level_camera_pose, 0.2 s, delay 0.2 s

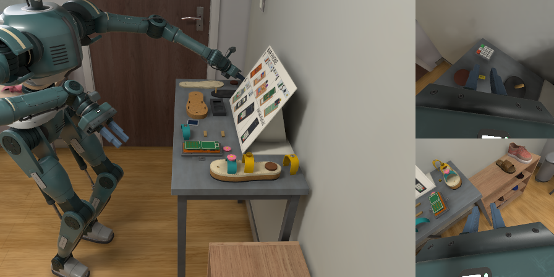R -236 604 894, 74 57 -34, -42 0 -91, 26. L 201 700 1639, 68 62 40, 50 0 -86, 25. Base. Camera 749, 3 55 84, 100 -5 0
R441651474574557466458500409026 L550675660568562540550500414025 B500500500

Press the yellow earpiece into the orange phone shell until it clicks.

L550678660568561540551500414025
